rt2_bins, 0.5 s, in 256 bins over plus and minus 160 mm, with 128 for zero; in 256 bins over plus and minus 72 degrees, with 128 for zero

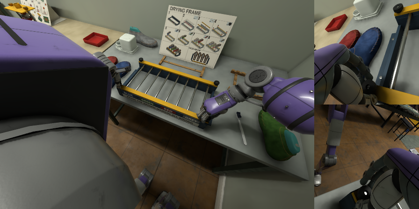R 432 17 90, 0 0 -100, -79 62 1, 27, tips 15 25 124, 24 67 126, 6 68 125, -10 41 64. L 312 474 91, 0 0 -100, -52 -86 0, 24, tips 15 -27 124, 23 -66 125, 6 -65 125, -10 -43 56. Base. Head 40 57. Camera 123 45 540, 41 35 -84, 65 -76 0

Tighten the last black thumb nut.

0 128 129 128 128 128 141 188 128 130 128 128 128 128 128 128 128 128 128 129 128 128 129 128 127 140 192 128 128 128 128 128 128 128 128 128 128 128 128 128 128 128 128 128
